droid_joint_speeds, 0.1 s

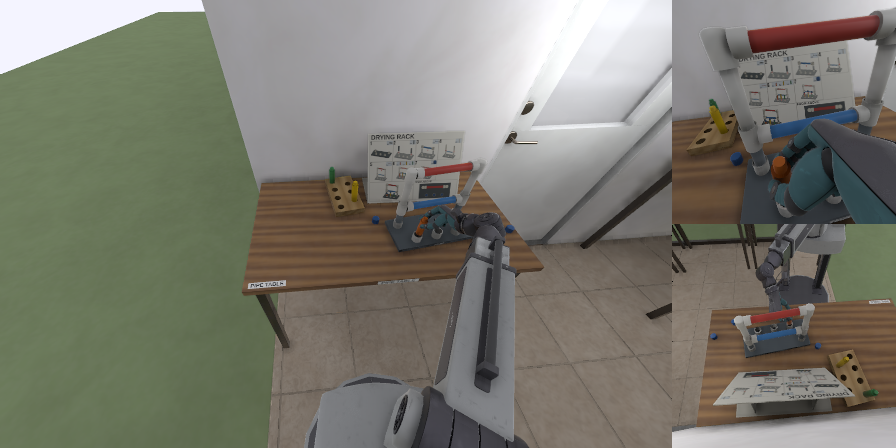R joints 22 85 56 52 -60 -14, 676 -65 119, 9 70 -71, 99 -15 -1, 20, tips 15 29 122, 24 62 123, 6 65 122, -8 29 64, -17 31 57. Torso joints 561. Base. Camera 32 180 776, 67 8 -74, 12 -99 0

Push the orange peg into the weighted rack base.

[-0.03, -0.05, 0.004, -0.02, 0.05, -0.02, 0.94, 0.000, 0.000, 0.000, 0.000, 0.000, 0.000, 0.000, 0.000, 0.000, 0.000, 0.000, 0.000, 0.000, 0.000, 0.000, 0.000, 0.000, 0.000, 0.00]
